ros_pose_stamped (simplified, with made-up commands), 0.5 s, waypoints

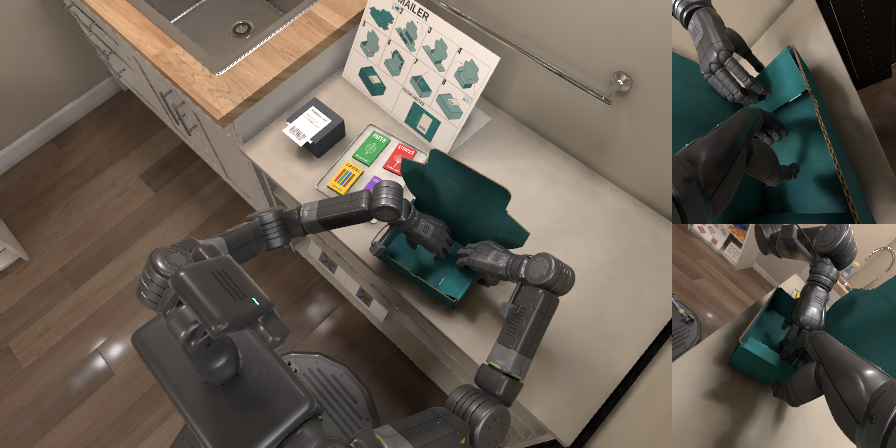R 553 -114 838, -2 12 -99, -13 98 12, 38, tips 15 26 123, 22 78 125, 4 80 125, -12 78 121, -28 77 109. L 533 16 799, 11 8 -99, -38 92 3, 46, tips 15 -16 124, 21 -78 125, 4 -77 125, -13 -77 121, -28 -79 110. Base. Camera 100 -290 1979, 24 39 -89, 74 -66 -9
right_pose: {position: {x: 0.5532, y: -0.1143, z: 0.8378}, orientation: {x: 0.065, y: -0.996, z: -0.060, w: 0.006}}
right_gripper: {position: 0.0378}
right_thumb: {thumb_x: 0.0155, thumb_y: 0.0261, thumb_z: 0.1233}
right_index: {index_x: 0.0217, index_y: 0.0778, index_z: 0.1253}
right_middle: {middle_x: 0.0043, middle_y: 0.0800, middle_z: 0.1254}
right_ring: {ring_x: -0.0123, ring_y: 0.0777, ring_z: 0.1214}
right_little: {little_x: -0.0279, little_y: 0.0772, little_z: 0.1093}
left_pose: {position: {x: 0.5334, y: 0.0158, z: 0.7989}, orientation: {x: -0.195, y: 0.978, z: 0.029, w: 0.063}}
left_gripper: {position: 0.0458}
left_thumb: {thumb_x: 0.0154, thumb_y: -0.0164, thumb_z: 0.1244}
left_index: {index_x: 0.0210, index_y: -0.0775, index_z: 0.1246}
left_middle: {middle_x: 0.0041, middle_y: -0.0768, middle_z: 0.1252}
left_ring: {ring_x: -0.0127, ring_y: -0.0770, ring_z: 0.1215}
left_little: {little_x: -0.0278, little_y: -0.0794, little_z: 0.1096}
base: {forward: 0.0000, left: 0.0000, turn_left: 0.000}

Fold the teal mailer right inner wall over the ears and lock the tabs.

right_pose: {position: {x: 0.5536, y: -0.1115, z: 0.8266}, orientation: {x: 0.065, y: -0.997, z: -0.049, w: 0.003}}
right_gripper: {position: 0.0357}
right_thumb: {thumb_x: 0.0154, thumb_y: 0.0265, thumb_z: 0.1233}
right_index: {index_x: 0.0212, index_y: 0.0749, index_z: 0.1252}
right_middle: {middle_x: 0.0036, middle_y: 0.0794, middle_z: 0.1248}
right_ring: {ring_x: -0.0124, ring_y: 0.0776, ring_z: 0.1214}
right_little: {little_x: -0.0279, little_y: 0.0770, little_z: 0.1093}
left_pose: {position: {x: 0.5324, y: 0.0167, z: 0.7883}, orientation: {x: -0.194, y: 0.978, z: 0.043, w: 0.059}}
left_gripper: {position: 0.0517}
left_thumb: {thumb_x: 0.0155, thumb_y: -0.0158, thumb_z: 0.1244}
left_index: {index_x: 0.0220, index_y: -0.0886, index_z: 0.1266}
left_middle: {middle_x: 0.0042, middle_y: -0.0769, middle_z: 0.1252}
left_ring: {ring_x: -0.0127, ring_y: -0.0777, ring_z: 0.1220}
left_little: {little_x: -0.0278, little_y: -0.0796, little_z: 0.1096}
base: {forward: 0.0003, left: 0.0002, turn_left: 0.000}
